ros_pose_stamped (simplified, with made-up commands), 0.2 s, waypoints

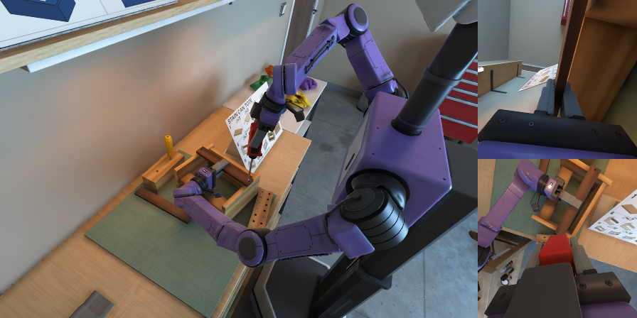R 412 47 372, 23 12 -97, 45 -89 0, 46. L 529 13 156, -20 -98 1, 0 -1 -100, 16. Base. Camera 218 633 874, 27 -66 -70, -89 -45 9
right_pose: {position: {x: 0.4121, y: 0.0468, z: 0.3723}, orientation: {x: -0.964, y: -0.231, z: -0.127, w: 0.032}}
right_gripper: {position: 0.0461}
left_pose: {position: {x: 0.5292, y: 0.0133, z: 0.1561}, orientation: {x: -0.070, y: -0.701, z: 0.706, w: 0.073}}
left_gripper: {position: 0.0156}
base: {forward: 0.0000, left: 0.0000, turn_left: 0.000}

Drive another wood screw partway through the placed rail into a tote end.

right_pose: {position: {x: 0.4117, y: 0.0474, z: 0.3728}, orientation: {x: -0.964, y: -0.231, z: -0.127, w: 0.032}}
right_gripper: {position: 0.0362}
left_pose: {position: {x: 0.5297, y: 0.0137, z: 0.1505}, orientation: {x: -0.067, y: -0.700, z: 0.707, w: 0.075}}
left_gripper: {position: 0.0004}
base: {forward: -0.0001, left: 0.0000, turn_left: 0.000}
